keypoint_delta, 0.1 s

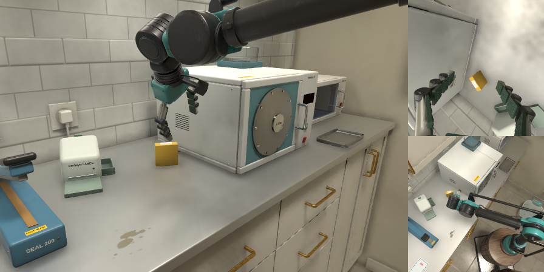R -57 208 761, 12 84 54, -58 50 -64, 98. Camera 1274, 1 31 95, 100 -2 0

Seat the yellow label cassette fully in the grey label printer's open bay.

R492504526503515487475495501
